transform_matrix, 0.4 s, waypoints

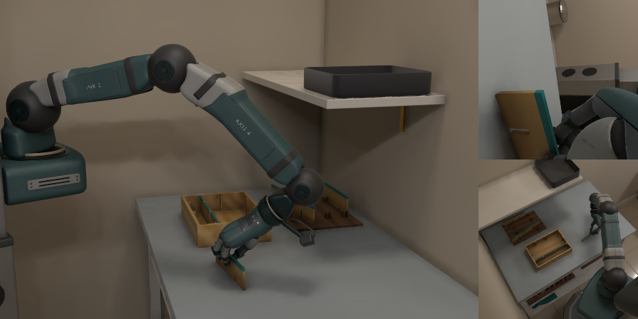R 349 -336 845, 13 60 -79, -98 21 0, 0, tips 15 40 124, 24 55 125, 6 55 125. Base. Camera -367 -1379 1350, 56 79 -22, 82 -58 0
matrix: -0.164 -0.978 0.131 0.349 -0.769 0.210 0.603 -0.336 -0.617 -0.002 -0.787 0.845; gripper: 0.000; thumb: 0.015 0.040 0.124; index: 0.024 0.055 0.125; middle: 0.006 0.055 0.125
base: 0.000 0.000 0.000

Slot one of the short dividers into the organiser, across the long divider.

matrix: -0.140 -0.980 0.140 0.350 -0.771 0.197 0.606 -0.336 -0.621 -0.023 -0.783 0.852; thumb: 0.017 0.054 0.119; index: 0.022 0.047 0.122; middle: 0.006 0.047 0.122
